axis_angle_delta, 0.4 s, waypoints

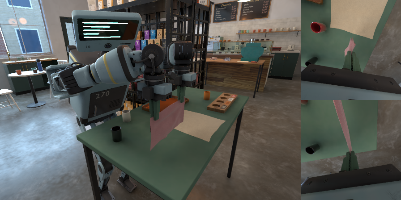R 651 -128 191, 1 -1 -100, 99 16 0, 2. L 620 69 194, 0 1 -100, 99 14 0, 2. Base. Camera 1009 -483 437, -68 64 -34, 69 72 -3

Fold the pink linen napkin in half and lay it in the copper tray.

right position: 0.0 0.1 0.0; rotation: -0.96 -0.28 0.02 0.2; gripper: 0.0
left position: 0.0 0.1 0.0; rotation: -0.99 0.03 0.16 0.1; gripper: 0.0
base: -1.2 5.6 3.0
